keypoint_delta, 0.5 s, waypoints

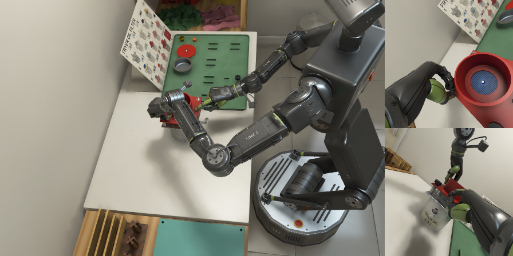R -46 1213 932, -57 81 -11, -80 -58 -13, 0, tips 33 78 94, 29 110 121, 6 40 64, -10 38 58, -22 38 55. L -230 1162 876, 1 100 0, 80 -1 -60, 23, tips 18 -30 123, 24 -67 125, 6 -68 125, -10 -40 62, -21 -40 56. Base. Camera 2087, -8 82 57, 100 9 0

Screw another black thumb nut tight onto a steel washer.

R499503500503501501503502501t501500500i500491503m500499500r500500501l500500500 L499499500486501515512501484t500476492i498513496m499513495r500500500l501501500 B500500500
